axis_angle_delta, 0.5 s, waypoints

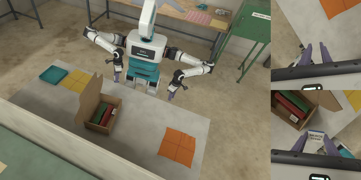R 376 -152 264, 3 -7 -100, -86 -51 1, 59. L 388 323 227, 0 0 -100, 91 -42 0, 30. Base. Camera 1344 238 1327, -64 -14 -75, -30 95 7

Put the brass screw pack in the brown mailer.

right position: 14.4 4.4 -7.4; rotation: 0.13 0.01 -0.99 20.5; gripper: 5.5
left position: 0.0 0.0 0.0; rotation: -0.95 0.31 0.01 0.1
base: 0.0 0.0 0.0
